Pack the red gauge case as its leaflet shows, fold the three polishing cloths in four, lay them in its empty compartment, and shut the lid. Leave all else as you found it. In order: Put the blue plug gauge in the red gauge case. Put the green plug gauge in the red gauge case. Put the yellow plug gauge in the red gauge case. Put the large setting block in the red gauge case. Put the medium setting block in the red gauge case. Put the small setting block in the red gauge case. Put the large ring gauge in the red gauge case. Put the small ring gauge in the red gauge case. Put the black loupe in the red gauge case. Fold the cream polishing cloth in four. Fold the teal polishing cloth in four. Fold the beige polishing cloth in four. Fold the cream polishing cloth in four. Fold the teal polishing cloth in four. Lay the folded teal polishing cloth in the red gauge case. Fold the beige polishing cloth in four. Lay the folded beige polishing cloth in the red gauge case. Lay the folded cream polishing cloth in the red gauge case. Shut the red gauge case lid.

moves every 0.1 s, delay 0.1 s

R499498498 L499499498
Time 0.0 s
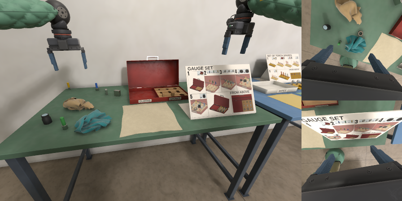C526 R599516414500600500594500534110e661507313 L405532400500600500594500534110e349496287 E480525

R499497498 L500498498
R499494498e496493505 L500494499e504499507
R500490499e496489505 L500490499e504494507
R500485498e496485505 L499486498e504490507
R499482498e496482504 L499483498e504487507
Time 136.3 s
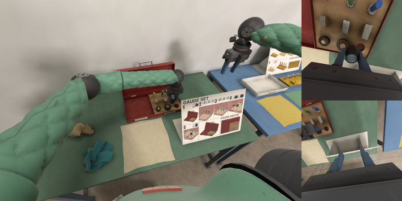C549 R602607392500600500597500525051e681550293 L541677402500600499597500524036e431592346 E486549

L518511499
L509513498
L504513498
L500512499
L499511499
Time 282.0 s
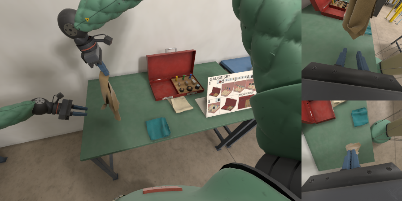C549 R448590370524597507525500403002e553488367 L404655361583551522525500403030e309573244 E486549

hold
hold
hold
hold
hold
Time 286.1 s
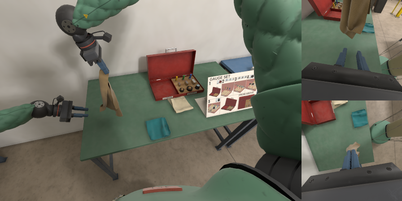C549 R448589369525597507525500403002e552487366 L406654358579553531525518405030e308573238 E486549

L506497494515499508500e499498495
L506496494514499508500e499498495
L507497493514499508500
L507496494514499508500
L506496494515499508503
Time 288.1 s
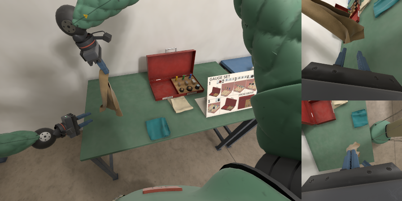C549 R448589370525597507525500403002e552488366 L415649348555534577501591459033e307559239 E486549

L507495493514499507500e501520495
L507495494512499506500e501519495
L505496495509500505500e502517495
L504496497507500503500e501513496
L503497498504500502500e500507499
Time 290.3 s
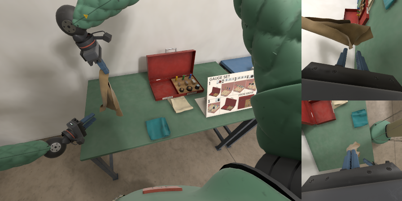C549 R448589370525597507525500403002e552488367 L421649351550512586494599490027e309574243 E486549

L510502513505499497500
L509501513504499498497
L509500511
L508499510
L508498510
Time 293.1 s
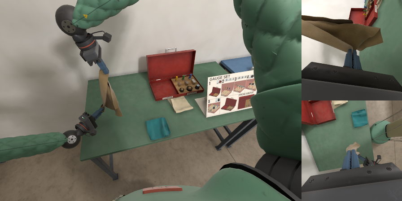C549 R448589370525597507525500403002e552488366 L428650363549503587498600497002e313580256 E486549

hold
hold
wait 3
R504499499500501501500 L502497499499501499500e501497505
R507499499501503502500 L503495499498502498500
R511500499501507503500 L504493499496503498500
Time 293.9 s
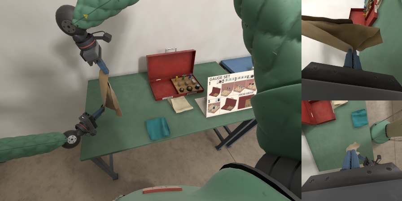C549 R449590370525597506523500403002e554487366 L428650363550504586499600496002e313579256 E486549

R514501499501510504500 L505491498494504497500
R517501499501512506500 L506489498493505496500
R520501499501514506500 L507487498492506495500
R520501499501514506500e521502500 L507487498491506495500
R519501498501515506500 L506487497490506495500
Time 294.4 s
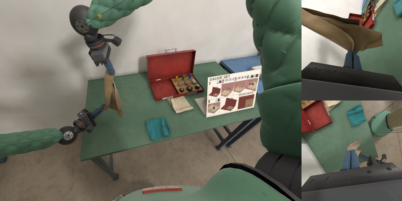C549 R456591370517598504502504400002e566487366 L430645362558510581506598484002e311573254 E486549

R518501497501516506500 L505487496489506496500
R518501497500516506500 L505487495489506496500
R516501496500515506500 L505488494490505497500
R516502495500515506500 L505488494489505497500e498488499
R514502495499516506500 L505488494489505497500
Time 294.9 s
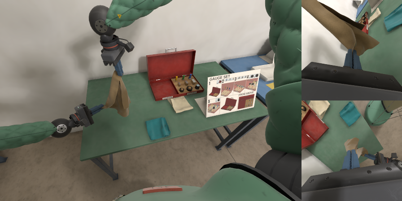C549 R465592368506600501474503404002e580487364 L432639360567520572510593464002e309567251 E486549

R512502494499516506500 L504488493489504498500
R510502494499515506500 L505489491488504498500
R509502493499515505500e511503499 L506487491488504498500
R508502492498516505500e510503499 L505488490488503499500e499514487
R506502491497516505500e509505500 L504488490488503499500e499522483
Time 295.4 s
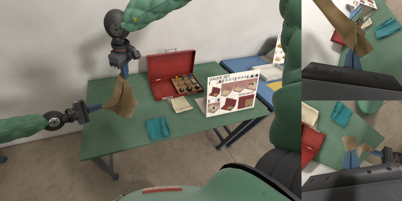C549 R470594366496600499447497415002e589487362 L432634357573532561511582444002e307565244 E486549

R504503491497515506500 L502488489488502500500e499516486
R504504491497516506500 L501488489488501500500e499505492
R505504491497515505500 L500490490488500501500
R505504491497515505500 L500490490488501501500
R504504491496515505500 L499490489488501501500
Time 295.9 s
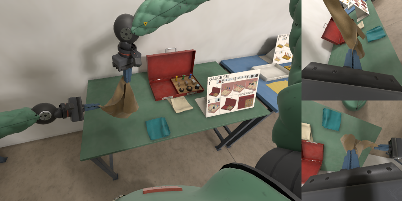C549 R472596362485599496426486434002e596489361 L431629352574544550509568427002e306564238 E486549

R503504490495516505500 L498490488488500501500
R503504490495516505500 L496490487487499502500
R504504490496515505500 L496490487488499502500
R504504490495514505500e505503500 L496490487488499503500
R504505489494514504500e504506502 L495490487488498503500
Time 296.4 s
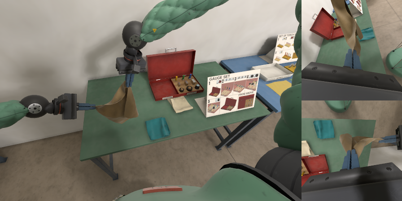C549 R473599357475597494412474459002e601490360 L428624346573556540508550414002e305559234 E486549

R504505489494515504500e505507502 L494490486488498503500
R504506490494515504500 L494491486488498504500
R504506490494515505500 L493490486489497504500
R504506490494514505500 L492490486489496504500
R504506489493514504500e510518505 L491490486488496505500
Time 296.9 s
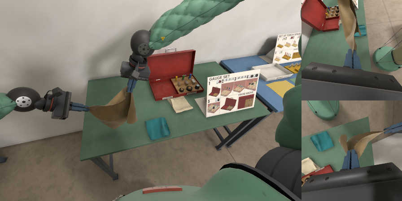C549 R474603352465593491408464488002e606492359 L424619339567568530511531405002e305555230 E486549

R503506488493514504500e513527508 L491490486489496505500e500490500
R502507489492515504500e511524507 L490490486489496505500
R501507488492514504500e505517506 L490490485489495506500
R499507487492514504500e506521507 L489489484489495506500
R498506487492513504500e508527508 L489489485490494506500
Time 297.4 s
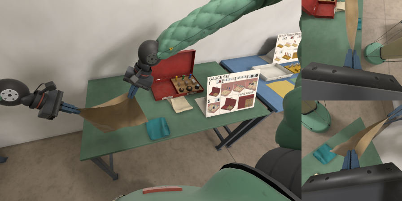C549 R474607346456589488411458518002e611501361 L418615331558579520517512402002e304551226 E486549

R498506488492512504500e505524507 L490491487491495506500
R498505491494510503500e500514506 L492492489493496505500
R499504493496507502500 L495494491495497503500
R500502495497505501500 L497495494496498502500
hold
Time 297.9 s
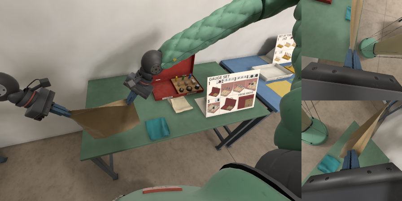C549 R472611341449585487418456538002e613508363 L413611326550586513524501403002e304549223 E486549

L500498499
hold
hold
hold
hold
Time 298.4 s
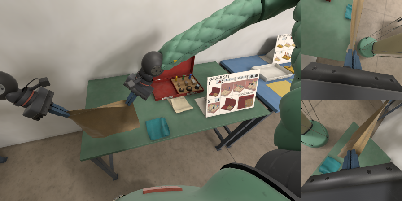C549 R472611341448584486419457540002e613508363 L412611326549586512524500403002e304549223 E486549

hold
hold
hold
hold
hold
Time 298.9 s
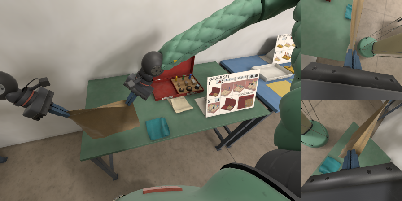C549 R472611341448584486419457540002e613508363 L412611326549586512524500403002e304549223 E486549

hold
hold
hold
hold
hold
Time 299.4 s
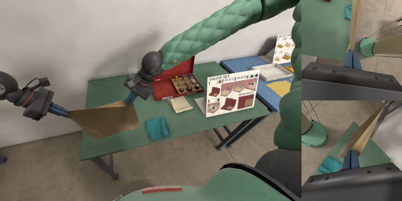C549 R472611341448584486419457540002e613508363 L412611326549586512524500403002e304549223 E486549

hold
hold
hold
hold
R503501496499500499500 L502500495499500501500
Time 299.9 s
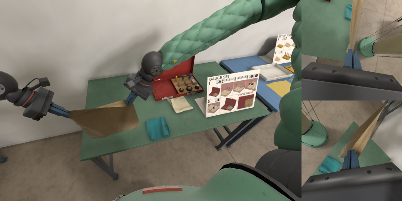C549 R472611341448584486419457540002e613508363 L412611326549586512524500403002e304549223 E486549

R505504491498500499500 L503503491498500500500
R507508485497500499500 L504507485496500499500
R508511479495500498500 L506511479494500499500
R509514473493500497500e493510507 L507514473492500499500
R510516470492500497500e492512507 L508516470491500499500
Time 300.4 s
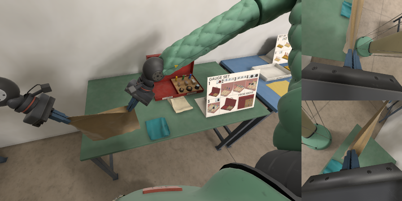C549 R474616332450584479418462543002e612512365 L415616317551586505525491404002e304551221 E486549

R510518470491500497500e493515508 L508517470492500499500
R510519472492500497500e499528509 L508519472492500499500
R510522476494500497500e503539510 L507521475493500499500
R509525481496500498500 L506524481495500499500
R506528487498500499500e496532509 L505528488
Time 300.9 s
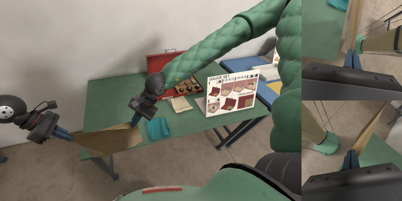C549 R478627320453583469417471548002e612525369 L418627304553585494525478406002e304554218 E486549

R504532492e500541508 L502532492
R503533495e500540507 L501533495
R503533497501500500500e497531506 L501533497501500501500
R503533500502500500500e496531504 L500532499
R502531504503500500500e504538501 L499530503502500501500
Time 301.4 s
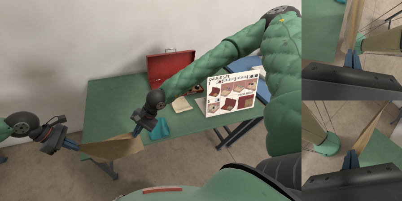C549 R479645317453582469417471548002e611544372 L418645302553585495525478406002e304558221 E486549

R500525511504500500500e503532500 L497525510503501501500
R498520518505500500500 L496520518504501502500
R496514525505500501500 L494514525505500502500
R495511531506500501500e493500504 L492511530505500502500e501500524
R494509534506500501500e491495504 L491508533506500502500
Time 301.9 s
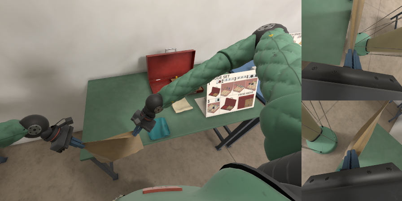C549 R476655328451584475418466545002e612553372 L416655313551586500525485404002e305560230 E486549

R494508534506501501500e491496504 L491508533506500502500
R494508534506501500500 L491508533506500502500
R494508534506500500500 L492507533506500502500
R494508534506500501500e490500504 L492508533505500502500
R494508534506500501500e489499504 L491508533505500502500e505503526
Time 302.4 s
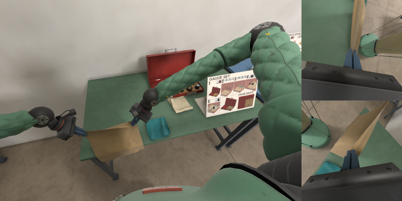C549 R471660346450585483418460542002e608553373 L411659330549587508525495403002e306561240 E486549

R494508534e488499505 L491508533504500502500e505503526
R494509534503500500500e487500505 L491509533503500501500e505503526
R495510534e486501505 L492510533e507506529
R495509534502501500500e486502505 L492509532502500501500e507504528
R495510533e485505505 L492509531
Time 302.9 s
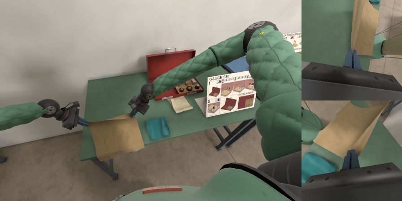C549 R467665363449585486419457540002e603553375 L406665348549587512525500403002e309563251 E486549

R495510532 L492509531
R495509532 L491510531
R495509531 L491510530
R495507528 L492508527
R497506524 L493506523
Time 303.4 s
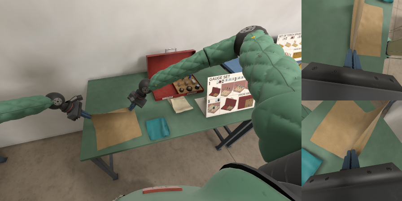C549 R463672379449585486419457540002e599558376 L402671364548587512525500403002e313567262 E486549

R498504517 L496504516
R500502511 L497502510
R502500506 L498501504
Re493503502 Le504501510
L500499500
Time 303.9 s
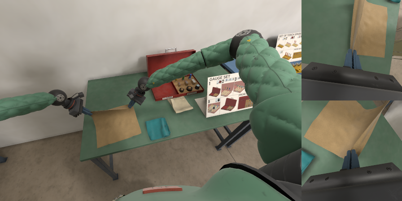C549 R461673385448585487419457540002e597560376 L401673369548587513525500403002e314568265 E486549

hold
hold
R502499501501498499500
R502499503502496499500 L500499500500499501500
R501498506504493499500 L499499502
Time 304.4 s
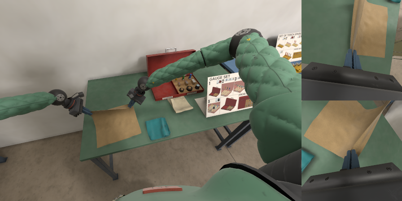C549 R461673385449585486418457537002e597560376 L401673370548587513526500403002e314567266 E486549

R500498508506490498500 L500500503500499502500
R499499511508487498500 L500501504500498502500
R499498512509485498500 L500500505500498502500
R499498510509484498500 L500500503499498502500
R500497508508485498500 L502499500499498502500
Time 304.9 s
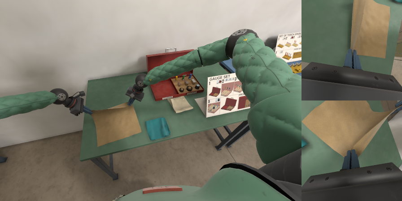C549 R460673391455588486411456511002e593561377 L400673372546588513529500404002e315567268 E486549

R502496501508485498500 L504498495500498502500
R505495493508484498500 L507496488500498502500
R507494487508484498500 L508495483500498502500
R508493484507484498500e494494502 L509494480500498502500
R508494484506485499500 L509495480500498501500e499498498
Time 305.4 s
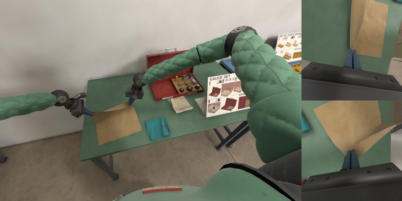C549 R462671388462592487411460479002e592556378 L403672366542590515532500405002e314565266 E486549

R507497483506485499500 L510497479499498501500e500498500
R509502480506486499500 L510501478e500499500
R509507477505488499500 L510507477500499501500
R510509476505489499500 L510510477500499501500
R510512474504490499500 L510512475
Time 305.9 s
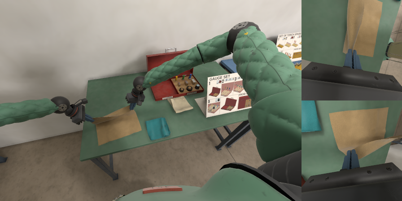C549 R466674377467594488418465454002e592555378 L408675355540590515534500406002e312565262 E486549

R510514472504491500500 L510513475500500501500
R511515472504491500500 L510514476
R511515473503492500500e497510500 L510514477500500501500e502508503
R511516473502494500500e500516499 L510515476e502506504
R510516474501495501500e509529495 L510516477e502509503
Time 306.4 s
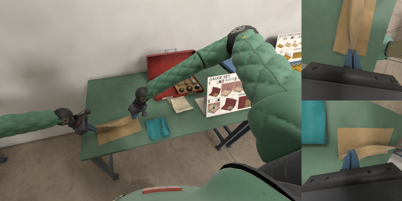C549 R471682363469594489426468441002e593559378 L413683342539591515534500406002e312568260 E486549

R510516474501496501500e511532494 L509515479
R510514478501497501500e504522496 L508513482
R508513481501498500500e498513499 L506512484
R506511486501498500500 L505510488
R504510490 L504509492
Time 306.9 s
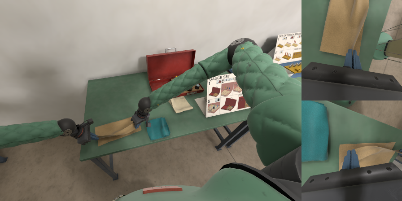C549 R475690353469594489430469436002e597570376 L416691334539591515534500406002e312573258 E486549

R503507493500500500500 L503506494
R503504495 L503503496
R502502497 L502501497
R502500498
L501499499
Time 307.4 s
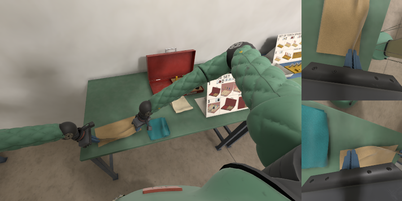C549 R476693351469594488429469436002e597572375 L416693332539591515534500406002e312574258 E486549

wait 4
R500499499
hold
hold
hold
R501495503500499500500 L501493502500499500500
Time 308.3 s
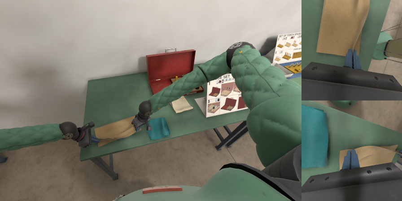C549 R475693351469594489429469436002e597572375 L416693332539591515534500406002e312574258 E486549

R499489507500498501500 L500487505500498500500
R498482511500497501500e494483504 L499480509500497500500
R497479515500497500500 L498476512500496500500
R494478520 L496476515
R492480522499501500500 L494479518500498500500
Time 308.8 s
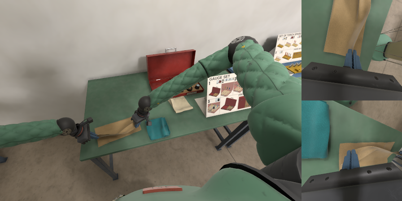C549 R474685357469594487432468434002e596564376 L415685337539591516539500408002e311570257 E486549

R491482523498504500500 L493482520
R490484525498506500500e491493503 L493486520e503491513
R489484526498507499500e488493504 L492486521
R490486525498507499500e487495504 L492487521
R490491524498507499500e489502503 L492490520
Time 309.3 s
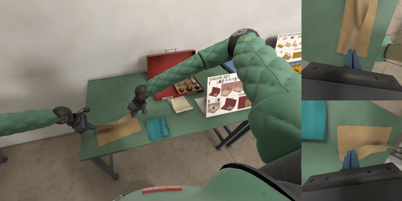C549 R468677370469594486426467442002e593559378 L410676348539591516540500408002e312566260 E486549

R490495526498508499500e487505503 L492493520
R489501527497510499500 L492498521
R490508526497511499500 L493504520
R490510526497510499500 L493505520
R490511524497509499500 L492506518
